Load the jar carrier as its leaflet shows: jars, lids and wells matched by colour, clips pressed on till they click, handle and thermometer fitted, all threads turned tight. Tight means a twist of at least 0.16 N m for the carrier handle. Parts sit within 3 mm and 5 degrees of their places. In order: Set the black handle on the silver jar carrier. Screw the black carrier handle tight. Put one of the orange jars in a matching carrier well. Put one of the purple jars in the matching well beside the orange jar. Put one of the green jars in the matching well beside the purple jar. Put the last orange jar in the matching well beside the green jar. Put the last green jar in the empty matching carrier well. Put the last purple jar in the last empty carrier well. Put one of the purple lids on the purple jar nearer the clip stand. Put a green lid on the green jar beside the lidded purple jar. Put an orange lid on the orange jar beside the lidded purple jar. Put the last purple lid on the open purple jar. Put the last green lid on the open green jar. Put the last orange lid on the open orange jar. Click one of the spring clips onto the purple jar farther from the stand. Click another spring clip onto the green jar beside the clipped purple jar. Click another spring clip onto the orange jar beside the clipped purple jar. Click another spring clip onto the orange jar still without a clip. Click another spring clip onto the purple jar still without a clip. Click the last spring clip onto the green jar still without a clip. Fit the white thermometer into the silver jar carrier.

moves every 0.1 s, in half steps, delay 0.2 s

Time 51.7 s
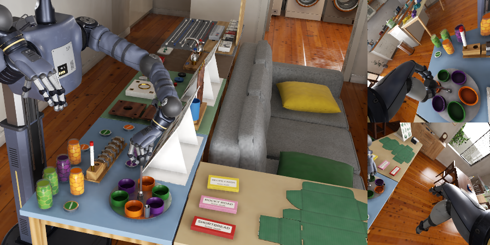C528 R417623502500600500593500464096t515488623i521606624m504606625r487607622l472604602e321604523 L476711571500600500596500528025t516475624i524436626m507436625r490457556l478458551e475654647

hold
Lt497487496
L503498501502500499500
Lt499493498i499505498m499505498
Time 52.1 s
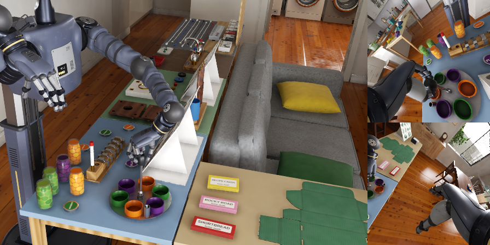C528 R417623502500600500593500464096t515488623i521606624m504606625r487607622l472604602e321604523 L476711571499600499599501510025t516475624i524436626m507436625r490457556l478458551e470653641

L502498499502496499500t501499500i500501500m500501500
L502500499502476499500t501501500i500498500m500499500e522496528
L504500499500442500500t501503500i500497500m500498500
L503500501500414500500t500503500i500496500m500496500
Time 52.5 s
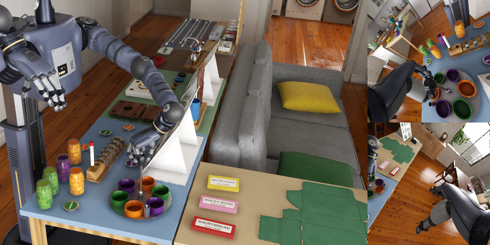C528 R417623502500600500593500464096t515488623i521606624m504606625r487607622l472604602e321604523 L476711571500600500599500513027t516477624i524435626m506435626r490457556l478458551e470653641

L501498504500398500500t500505501i500493500m500493500r500501502l500501501
L501496502498398501500t500501501i499494500r500501504l500501503e542494602
L498498501499408503500i499497500l500502503e532466571
L497498499499418503500t500498500r500501506l501502506
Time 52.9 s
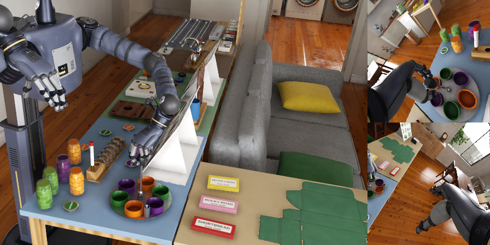C528 R417623502500600500593500464096t515488623i521606624m504606625r487607622l472604602e321604523 L477711571501600501572499570037t516481625i524429626m507429626r490458557l478458551e481655659

L499500498498426501500l501501504
L500500500498432501500r500500504
L499500503501434502500r500500502l500500502e504490509
L499500503501430502500r500500502e497536510
